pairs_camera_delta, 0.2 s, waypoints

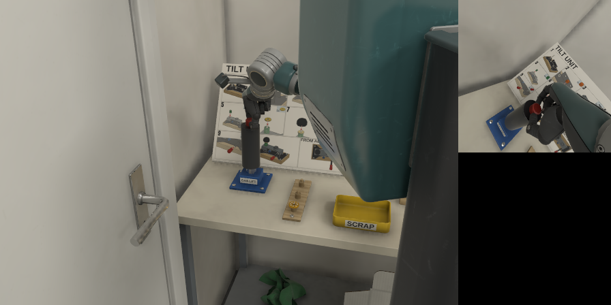R 59 -69 1209, 3 86 51, -16 -50 85, 7, tips 18 34 106, 17 67 107, 6 44 68, -9 40 60, -21 40 54. Base. Camera 666, -4 -89 -46

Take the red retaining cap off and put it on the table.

position x=+0 y=-1 z=+0 rotation rx=+0.2 ry=+0.1 rz=+0.0 grip=-7 thumb thumb_x=+3 thumb_y=+26 thumb_z=-18 index index_x=+6 index_y=-27 index_z=-18 middle middle_x=+0 middle_y=+0 middle_z=-3 ring ring_x=+0 ring_y=+1 ring_z=-3 little little_x=+0 little_y=-1 little_z=-1 | base forward=+0 left=+0 turn_left=+0.0
